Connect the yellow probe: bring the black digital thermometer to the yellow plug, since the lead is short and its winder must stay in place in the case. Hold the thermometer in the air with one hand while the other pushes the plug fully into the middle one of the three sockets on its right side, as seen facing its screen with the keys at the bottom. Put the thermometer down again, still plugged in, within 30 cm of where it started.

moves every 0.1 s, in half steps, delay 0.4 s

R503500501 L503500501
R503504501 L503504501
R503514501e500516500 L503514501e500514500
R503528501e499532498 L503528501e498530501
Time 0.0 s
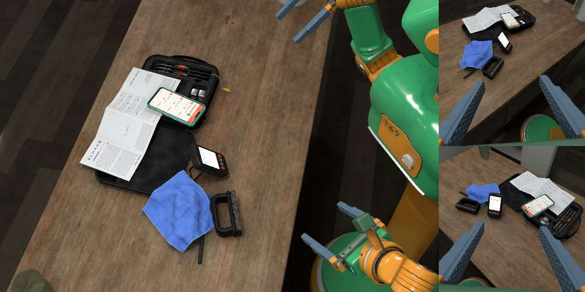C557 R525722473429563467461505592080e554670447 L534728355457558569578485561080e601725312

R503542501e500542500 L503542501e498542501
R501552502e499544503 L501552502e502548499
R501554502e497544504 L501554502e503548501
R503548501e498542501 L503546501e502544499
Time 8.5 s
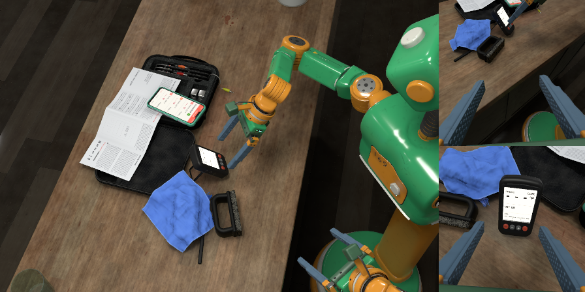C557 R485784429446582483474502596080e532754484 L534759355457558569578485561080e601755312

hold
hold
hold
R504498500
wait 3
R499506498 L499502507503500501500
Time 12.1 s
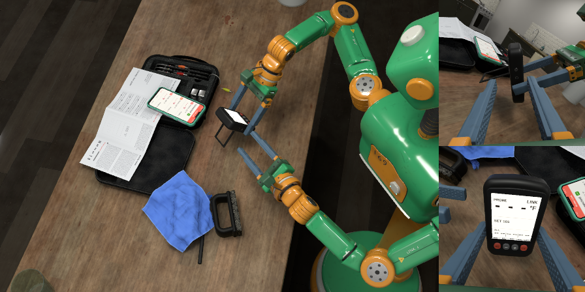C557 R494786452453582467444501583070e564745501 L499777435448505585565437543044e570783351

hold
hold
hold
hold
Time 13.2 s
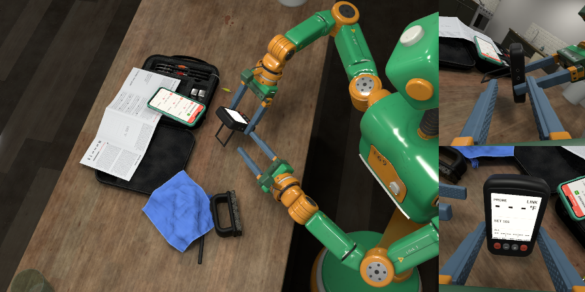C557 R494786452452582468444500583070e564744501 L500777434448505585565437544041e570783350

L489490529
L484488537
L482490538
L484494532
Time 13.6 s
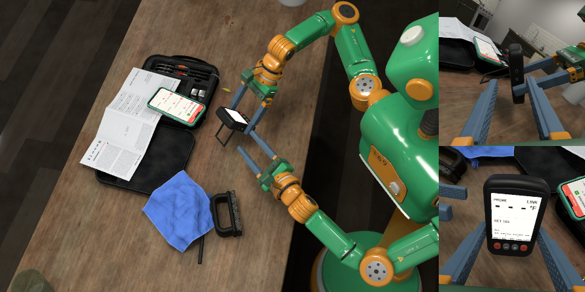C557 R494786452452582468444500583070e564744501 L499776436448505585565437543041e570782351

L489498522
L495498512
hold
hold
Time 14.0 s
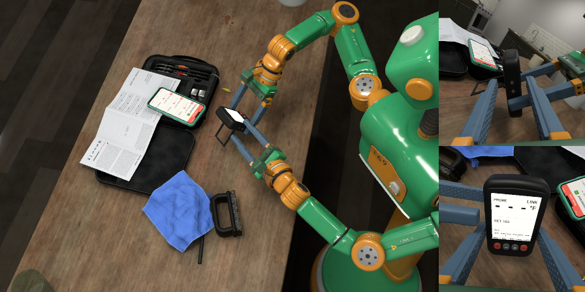C557 R494786452452582468444500583070e564744501 L495774444448505585565437543041e566780358

L503500498500500500460
hold
hold
hold
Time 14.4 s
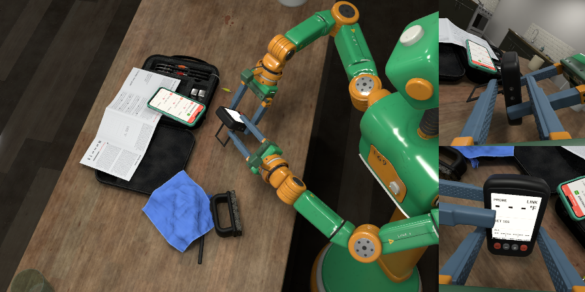C557 R494786452452582468444500583070e564744501 L494774446448505585564437543041e565779363

hold
hold
R503498498500500500511
hold
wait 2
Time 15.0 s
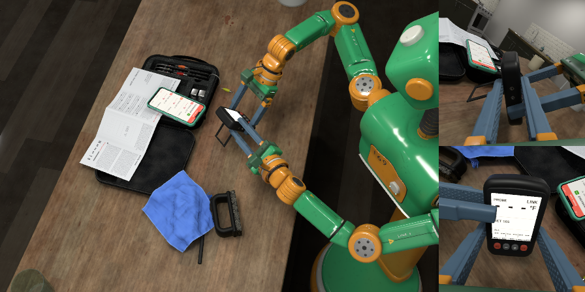C557 R494786452452582468444500583070e564744501 L493774446448505585564437543025e565779363

R505494502
R512484505
R520470512
R527456519500502500500
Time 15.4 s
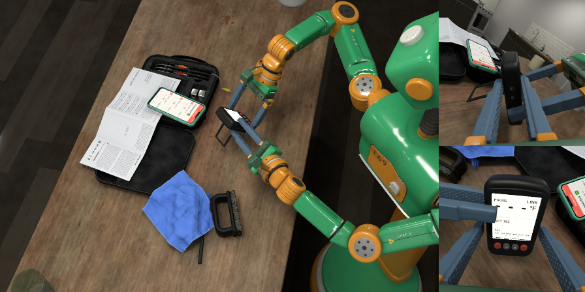C557 R494786452453582468444500583080e564744501 L493775446448506585564437543025e565779363

R525452527500506500493e517504502
R512458537501514497500
R495472549501522497490
R480486555501528497500
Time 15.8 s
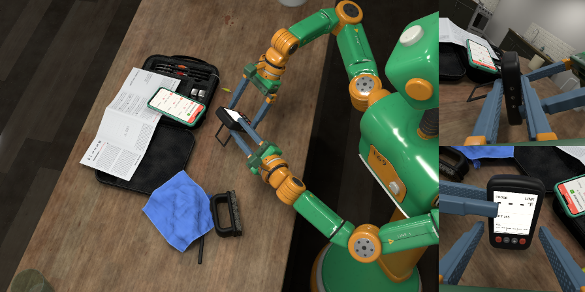C557 R497781454452582468444500583080e566744501 L493775446448506585564437543025e565779363

R470494553501532497491
R466502549501534497500
R461508540501534497492
R455514534503536496500
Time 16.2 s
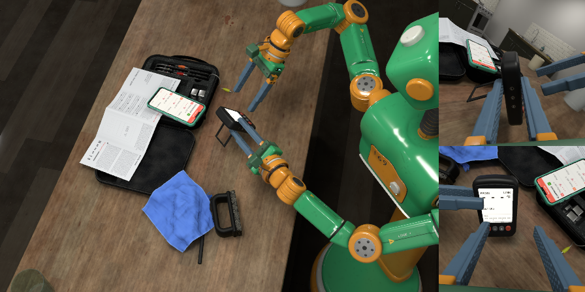C557 R497774465450583475457501590065e569744501 L493775446448506585564437543025e565779363

R453520531503536498492
R452522529502536499500
R454522528502534499492
R455520530501534497500
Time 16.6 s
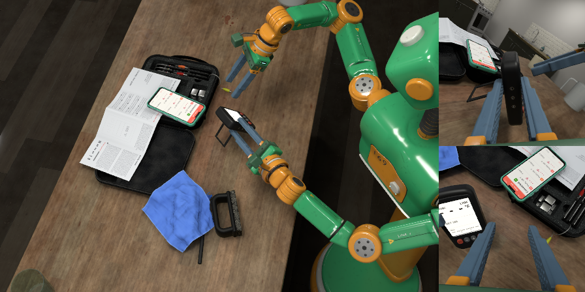C557 R489775473448584487478502598048e565743501 L493775446448506585564437544025e565779363

R455520530501534497493
R456520527502534499500
R464516522503528501500
R477510515503520501500
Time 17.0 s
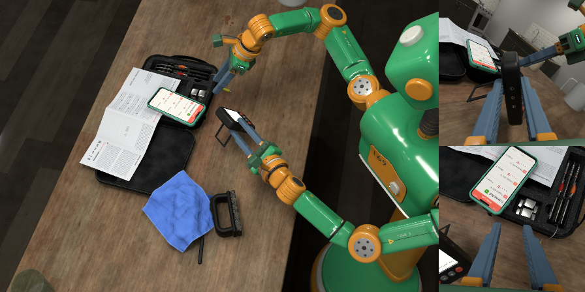C557 R478780480449586501503501600032e556744499 L493775446448506585564437544025e565779363

R489506509501512502500
hold
R502500499501502502497
hold
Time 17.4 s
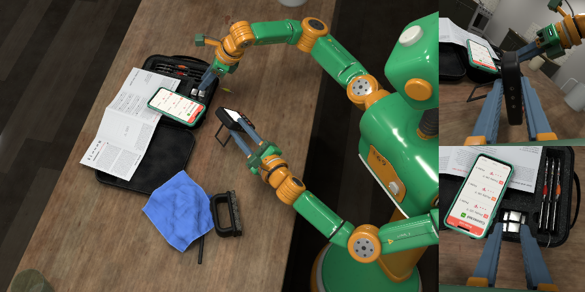C557 R469784486452587513526500597025e543751493 L493775446448506585564437543025e565779363

R502498499500500500500
hold
hold
hold
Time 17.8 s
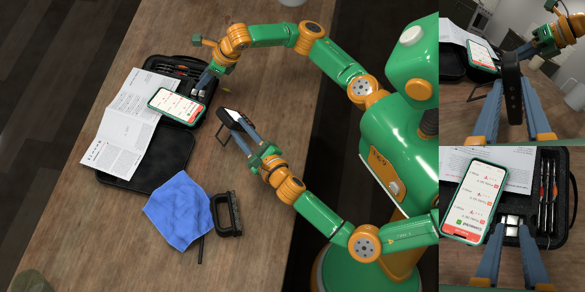C557 R468785486452587514529500596022e542752493 L493775446448506585564437543025e565779363

hold
hold
R505498497
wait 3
R502506499
R497516499500502500500
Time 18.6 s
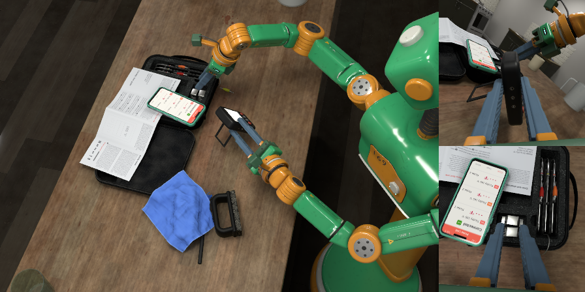C557 R468784486452587514528500596022e542752493 L493775446448506585564437543025e565779363

R496524500
R494530501500502500500
R497530502
R500526500
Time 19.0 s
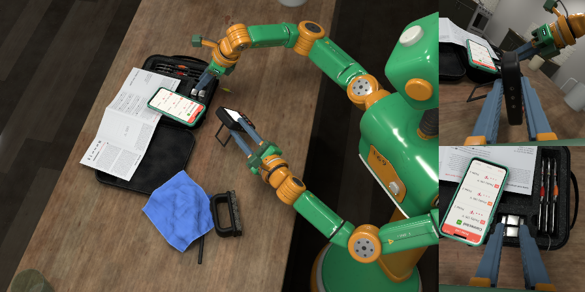C557 R468786486452587514529500596022e542752493 L493775446448506585564437543025e565779363

R502518499
R503510498500500500518
hold
R503500498
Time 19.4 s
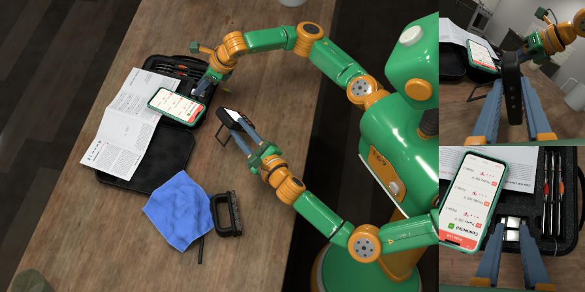C557 R466793486453587515530500595022e543752493 L493775446448506585564437543025e565779363

hold
hold
R508500493500504500500
R515500489500508500500
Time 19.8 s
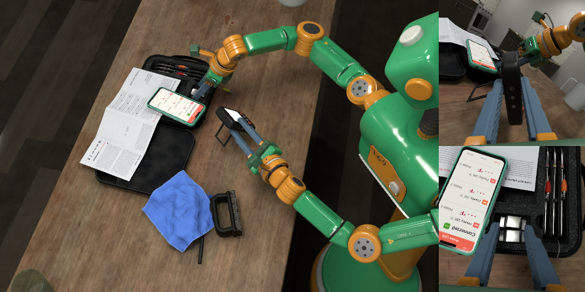C557 R466794486453587515530500595036e543752493 L493775446448506585564437543025e565779363

R523500480500512500500
R529500474500512500500
R527500475500510500500
R521500481499506498500
R512500489499502498500
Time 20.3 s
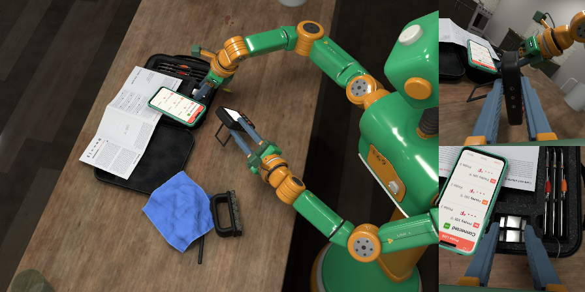C557 R468794485453586518536500593036e543752494 L493775446448506585564437544025e565779362

R508500493
hold
hold
R507500496499498498490
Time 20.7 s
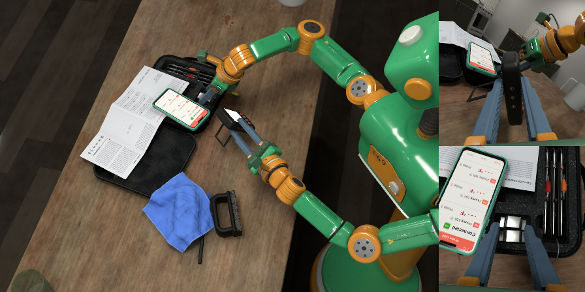C557 R471794482454586521541500591036e543752494 L493775446448506585564437543025e565779362

R507500496499498498490
R505500497500500500490
R503500501500500500500
R503500501
L504498500
